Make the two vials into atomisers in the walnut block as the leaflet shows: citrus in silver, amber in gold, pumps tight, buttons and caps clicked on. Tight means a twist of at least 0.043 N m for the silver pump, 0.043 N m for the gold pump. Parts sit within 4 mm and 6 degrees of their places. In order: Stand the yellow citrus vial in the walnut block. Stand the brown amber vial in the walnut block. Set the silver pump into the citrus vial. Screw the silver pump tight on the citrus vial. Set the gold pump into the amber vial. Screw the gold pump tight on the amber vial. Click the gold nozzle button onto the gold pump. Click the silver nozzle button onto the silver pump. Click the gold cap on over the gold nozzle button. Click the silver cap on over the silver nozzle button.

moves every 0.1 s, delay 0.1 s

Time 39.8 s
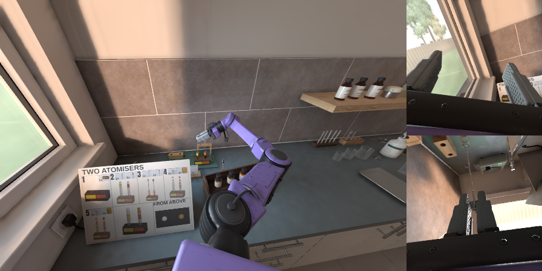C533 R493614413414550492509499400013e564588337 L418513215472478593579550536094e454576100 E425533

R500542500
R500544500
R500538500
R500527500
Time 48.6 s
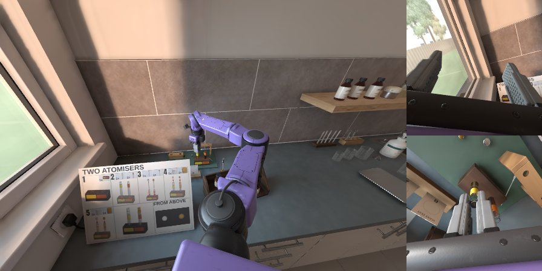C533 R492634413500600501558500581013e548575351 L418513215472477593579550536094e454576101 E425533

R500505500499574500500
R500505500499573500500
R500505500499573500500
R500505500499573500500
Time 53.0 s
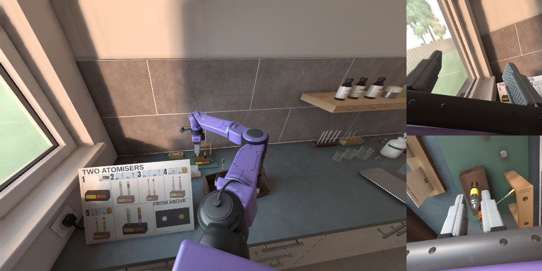C533 R492635413500600500480500598024e547573350 L418513215472478593579550536094e454576100 E425533

R500500500500472500500
hold
hold
hold
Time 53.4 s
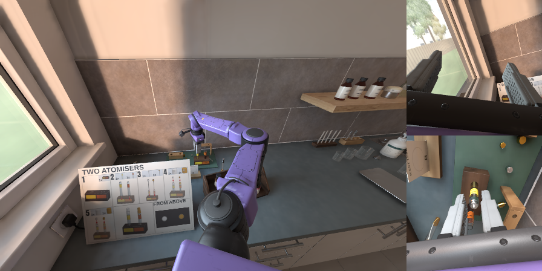C533 R492635413500600500457500590024e547573350 L418513215472478593579550536094e454576100 E425533

hold
R500500500500500500476
hold
hold
hold
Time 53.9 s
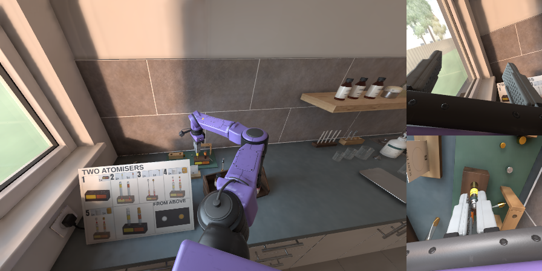C533 R492635413500600500457500590013e547573350 L418513215472478593579550536094e454576100 E425533

R500501500
R500503499
R501505500500512500500e501499499
R503506500499533501500e502500499
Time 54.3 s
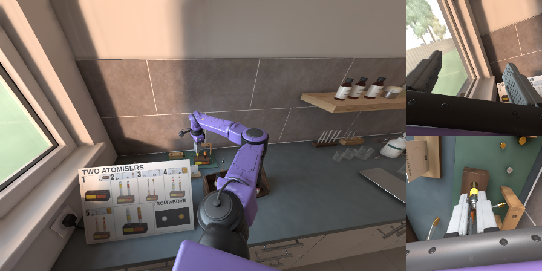C533 R492635413500600500457500590013e547573350 L418513215472478593579550536094e454576100 E425533

R504507500499554502500e504501498
R505507501498566503500e506504497
R505507501497570502500e506506497
R506507501496571502500e505507498
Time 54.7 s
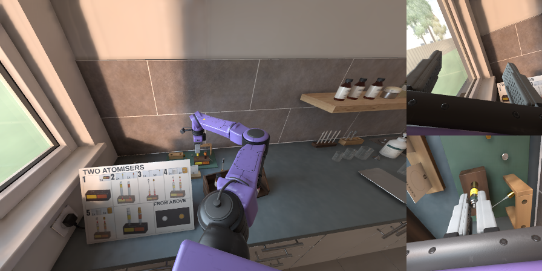C533 R493635414497600500513500599013e549574350 L418513215472477593579550536094e455576101 E425533

R506507501496571501500e504505498
R505507501496571500500
R504507500496571499500
R503507501495571499500
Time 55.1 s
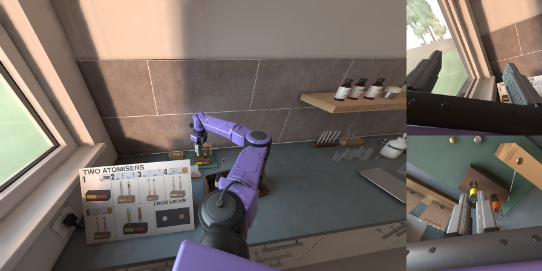C533 R494635414494600500580505560013e551576349 L418513215472477593579550536094e455576101 E425533

R503507501495571499500
R503507501495571499500e500503500
R503507500495572498500
R503507501495572498500
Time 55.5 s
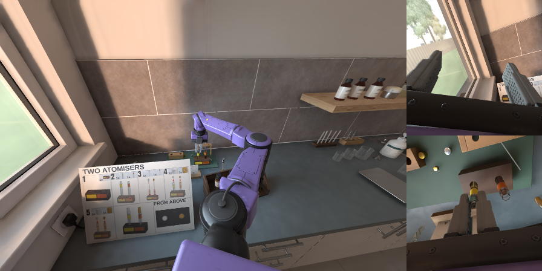C533 R494635414493600500598507484013e551577349 L418513215472477593579550536094e455576101 E425533

R503507501495571498500
R503507501495571498500
R503507501495571498500
R503507501495571498500
